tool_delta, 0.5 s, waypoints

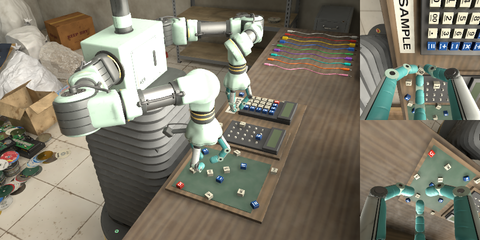R 22 605 661, 0 100 0, 47 0 88, 26, tips 0 -21 133, 18 10 133, -18 10 133. L 162 677 1044, 0 100 1, 100 0 4, 16, tips 0 18 146, 12 -7 146, -14 -9 147. Base. Camera 744, -4 57 82, 100 8 0

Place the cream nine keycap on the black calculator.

R500500500t500500500i500500500m500500500 L358525499500499444485t500494498i495503498m507507496 B500500500
